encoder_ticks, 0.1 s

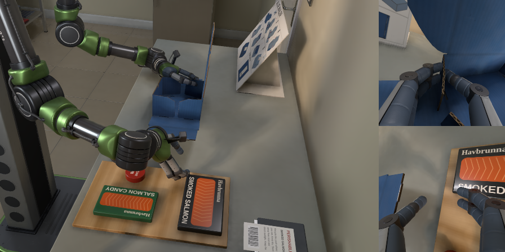R joints 30 11 87 68 -108 53, 566 -291 64, 50 40 -77, 26 -92 -31, 54, tips 0 -36 145, 12 35 147, -12 35 146. L joints 18 -8 83 98 -79 4, 553 172 55, 92 -36 -15, -30 -90 32, 0, tips 0 8 144, 12 -5 147, -12 -7 146. Torso joints 687. Base. Camera 642 -1070 757, -6 81 -59, 99 13 7
2386,2170,3036,2822,822,2657,54,0,-36,145,12,35,147,-12,35,146,2258,1952,2994,3168,1145,2089,0,0,8,144,12,-5,147,-12,-7,146,687,0,0,2048

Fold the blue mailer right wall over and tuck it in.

2374,2144,3072,2827,836,2670,54,0,-36,145,12,35,146,-12,36,146,2261,1961,2952,3197,1127,2041,0,0,-18,129,12,17,134,-12,15,135,686,0,0,2048
